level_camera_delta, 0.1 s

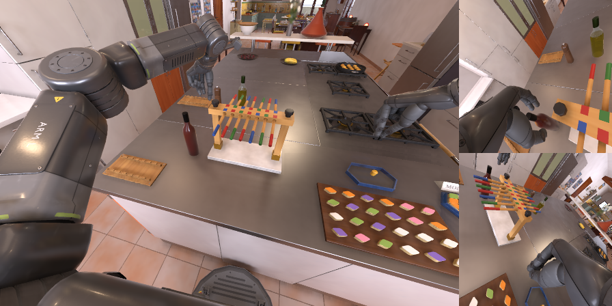R 414 256 336, 0 100 0, -33 0 94, 0, tips 14 41 124, 24 48 125, 6 51 125, -10 40 63, -21 40 57. L -96 266 596, 0 100 -1, 57 -1 -82, 46, tips 15 -16 124, 24 -77 125, 6 -77 125, -10 -40 66, -21 -39 59. Base. Head 11 45. Camera 603, 0 71 71, 100 0 0

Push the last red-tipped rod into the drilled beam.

R501500500t501504498i500502500m501498499r500500500l500500500 L528501528502501500499t500500500r500500500l500500500 B500500500
